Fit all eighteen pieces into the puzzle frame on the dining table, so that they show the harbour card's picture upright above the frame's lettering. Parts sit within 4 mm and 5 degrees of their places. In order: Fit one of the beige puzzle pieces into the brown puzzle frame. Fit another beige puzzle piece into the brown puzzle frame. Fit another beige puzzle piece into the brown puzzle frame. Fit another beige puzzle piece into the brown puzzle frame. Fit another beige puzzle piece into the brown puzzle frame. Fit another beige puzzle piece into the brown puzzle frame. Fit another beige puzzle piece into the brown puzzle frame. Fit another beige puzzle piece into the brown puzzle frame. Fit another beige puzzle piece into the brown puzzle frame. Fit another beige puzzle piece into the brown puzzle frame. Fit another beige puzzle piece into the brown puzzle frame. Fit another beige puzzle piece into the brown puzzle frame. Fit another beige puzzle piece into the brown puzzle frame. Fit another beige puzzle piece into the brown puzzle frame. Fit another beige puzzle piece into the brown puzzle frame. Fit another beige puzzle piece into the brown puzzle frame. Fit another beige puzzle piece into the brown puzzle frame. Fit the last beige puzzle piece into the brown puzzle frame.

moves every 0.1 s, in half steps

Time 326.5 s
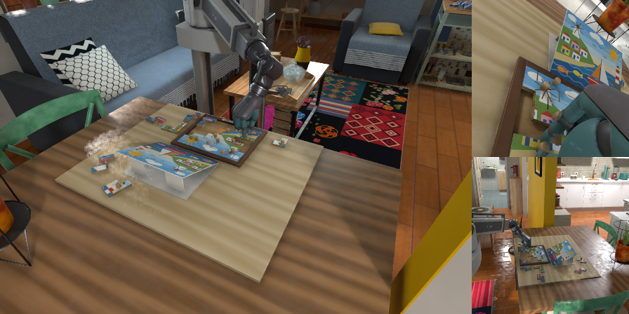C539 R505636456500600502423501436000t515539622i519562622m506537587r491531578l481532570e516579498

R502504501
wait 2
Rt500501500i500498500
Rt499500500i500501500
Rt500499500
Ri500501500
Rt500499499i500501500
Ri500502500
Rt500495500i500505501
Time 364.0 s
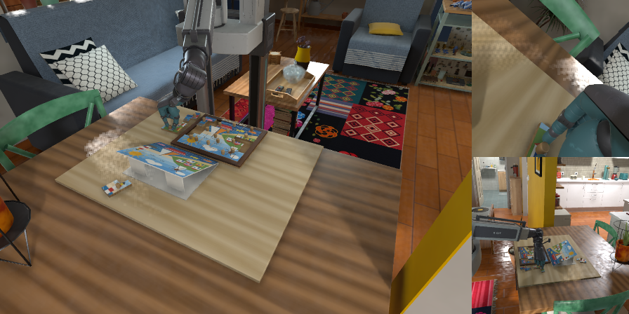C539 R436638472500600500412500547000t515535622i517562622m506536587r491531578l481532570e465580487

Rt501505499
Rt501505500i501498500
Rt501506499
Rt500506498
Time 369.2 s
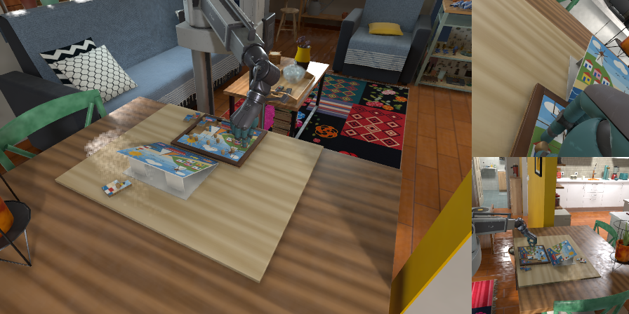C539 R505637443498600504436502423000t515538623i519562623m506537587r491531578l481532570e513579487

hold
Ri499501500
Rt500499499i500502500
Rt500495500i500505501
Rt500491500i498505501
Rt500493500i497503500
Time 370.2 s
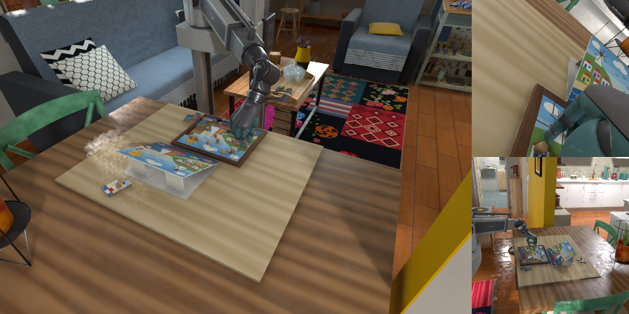C539 R505636443498600504436502423007t515529622i515567623m506536587r491531578l481532570e513578487

R495470496
R484468491500502500500
R462474482500506500500
R438480470497510501500
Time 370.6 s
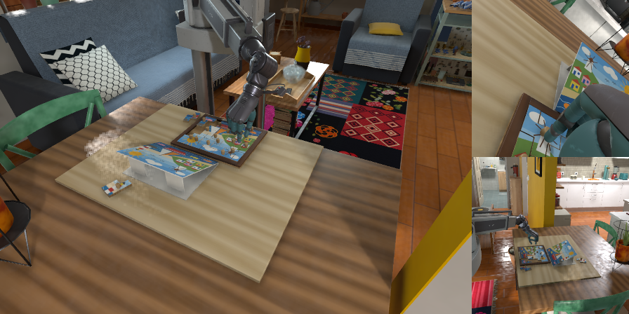C539 R500629440499600504435502424007t515529622i515566623m506536587r491531578l481532570e510573485

R415482457497514501500
R400482450497516501500
R393482448497518501500
R391482447497518501500
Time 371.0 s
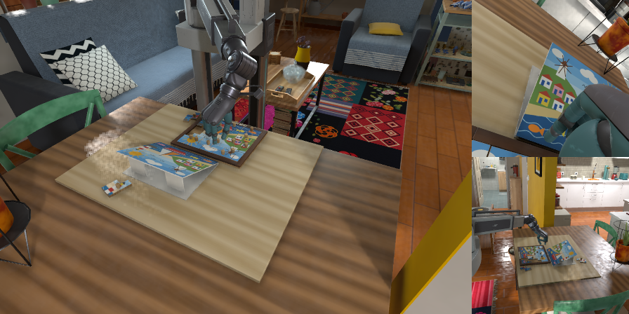C539 R480625430499600503426501432007t515529622i515566623m506536587r491531578l481532570e495570475

R393482448497518501500
R393482448497518501500
R391482447497518501500
R391482445497516501500
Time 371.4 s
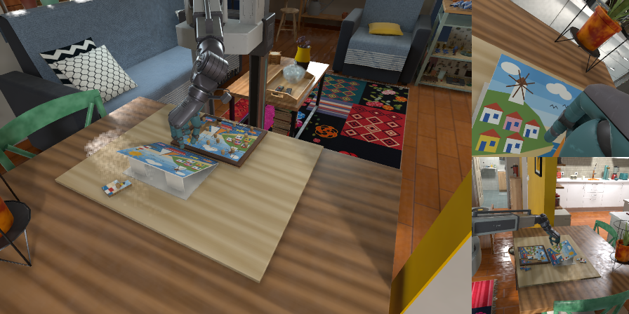C539 R460622420500600502419501441007t515529622i515566623m506536587r491531578l481532570e478566463

R393482446497516501500
R391482447497518501500
R391486447497518501500
R395496448497516501500
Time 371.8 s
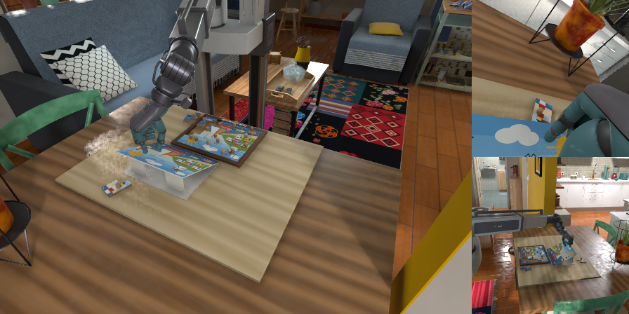C539 R437618409500600501413501451007t515529622i515566623m506536587r491531578l481532570e460563450

R400508450497516501500
R414522459497514501500
R440538471499510502500
R465548483499506502500
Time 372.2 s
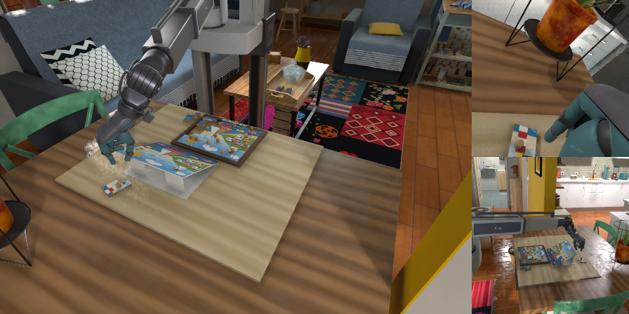C539 R416622399501600501408501461007t515529622i515566623m506536587r491531578l481532570e446567439

R486546491
R497538497
R502530501
R504522501
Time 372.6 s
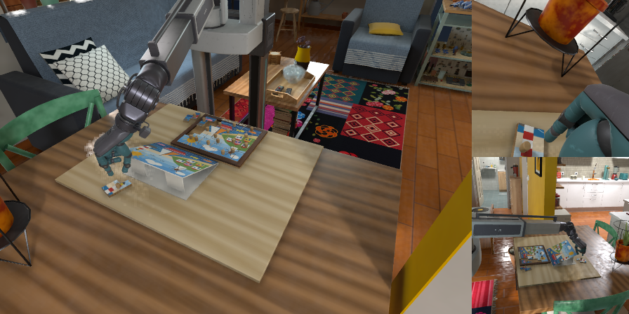C539 R413630398500600500407500462007t515529622i515566623m506536587r491531578l481532570e444574437

hold
hold
hold
R500512494
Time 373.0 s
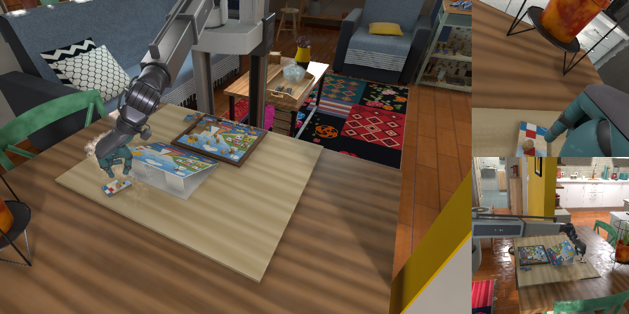C539 R413631397500600500407500462007t515529622i515566623m506536587r491531578l481532570e444575437

R496524486
R496530486
R499528491
R501522496
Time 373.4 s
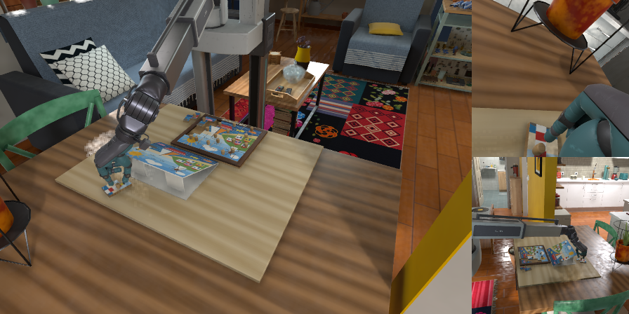C539 R412637395500600500407500462007t515529622i515566623m506536587r491531578l481532570e443580434

R503516499
R504510501
hold
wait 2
Rt500504500i501497500
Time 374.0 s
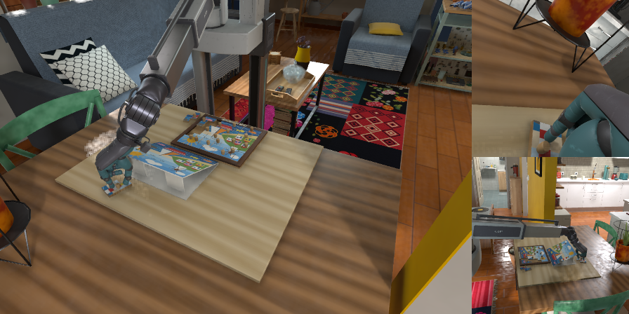C539 R412639395500600500407500462007t515529622i515566623m506536587r491531578l481532570e443582434

hold
Rt500504500
Rt501505500i501497500
Rt501505500
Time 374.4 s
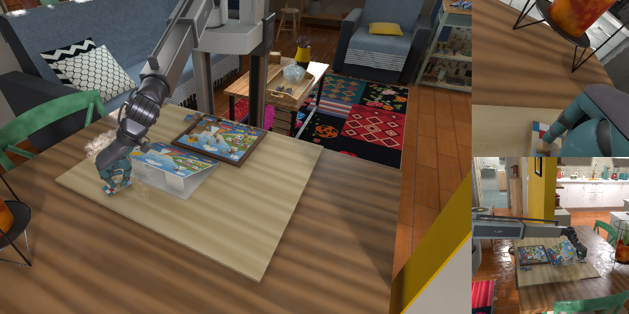C539 R412639395500600500407500462000t515535622i517562622m506536587r491531578l481532570e443582434

Rt501505500i501497500
Rt501504499i501497499
Rt501507498
Ri501498500
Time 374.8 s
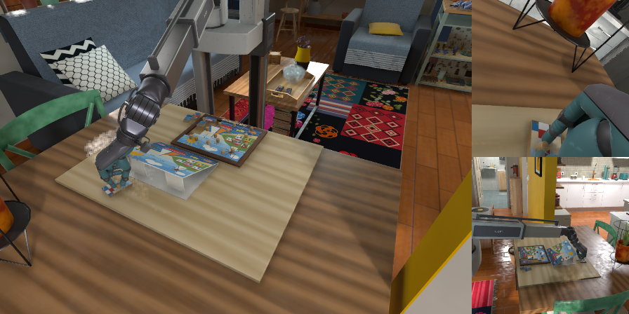C539 R412639395500600500407500462000t516539622i518562622m506536587r491531578l481532570e443582434

Rt500507498
Rt500507498
Rt499507498
R502498501
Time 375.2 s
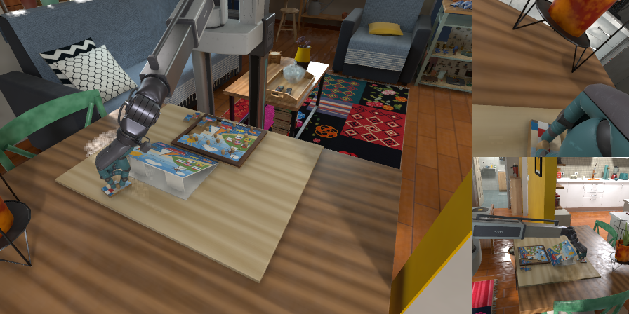C539 R412639395500600500407500462000t516540622i518563623m506536587r491531578l481532570e443582434

R502488501
R502476501
R503454503500498500500
R505432504500494500500
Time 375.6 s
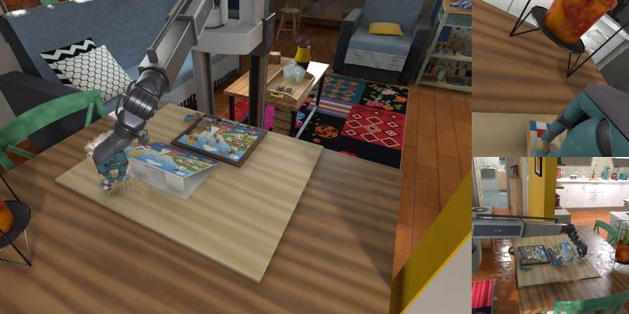C539 R412631395500600500408500461000t515540622i518563623m506537587r491531578l481532570e443577434

R508412509500490500500
R512404516500482500500
R520424529500462500500
R529456542500444500500
